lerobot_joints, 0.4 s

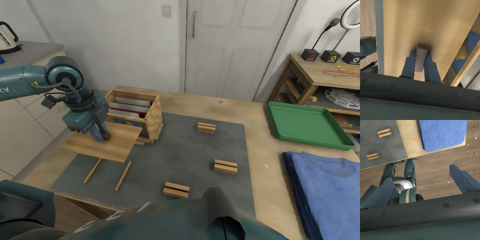R joints 9 140 26 98 -31 108 -154, 284 -304 514, 0 0 -100, 0 -100 0, 110. L joints 107 80 -108 127 -88 88 -44, 343 327 164, -1 0 -100, 100 0 -1, 17. Torso joints 452. Base. Head 13 45. Camera 109 18 523, 69 16 -70, 22 -98 0
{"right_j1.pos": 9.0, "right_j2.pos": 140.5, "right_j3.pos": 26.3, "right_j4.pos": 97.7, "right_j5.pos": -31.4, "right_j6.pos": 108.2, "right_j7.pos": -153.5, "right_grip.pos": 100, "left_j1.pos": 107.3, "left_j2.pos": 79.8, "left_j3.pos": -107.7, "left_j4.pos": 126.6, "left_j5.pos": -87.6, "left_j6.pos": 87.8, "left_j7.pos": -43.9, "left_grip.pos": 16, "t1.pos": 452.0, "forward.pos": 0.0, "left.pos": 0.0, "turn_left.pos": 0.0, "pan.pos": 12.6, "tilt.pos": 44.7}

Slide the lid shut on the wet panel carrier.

{"right_j1.pos": 9.1, "right_j2.pos": 140.5, "right_j3.pos": 26.3, "right_j4.pos": 97.7, "right_j5.pos": -31.3, "right_j6.pos": 108.3, "right_j7.pos": -153.5, "right_grip.pos": 100, "left_j1.pos": 107.5, "left_j2.pos": 76.2, "left_j3.pos": -106.2, "left_j4.pos": 121.9, "left_j5.pos": -85.8, "left_j6.pos": 88.7, "left_j7.pos": -45.0, "left_grip.pos": 0, "t1.pos": 452.1, "forward.pos": 0.0, "left.pos": 0.0, "turn_left.pos": 0.0, "pan.pos": 12.5, "tilt.pos": 44.7}
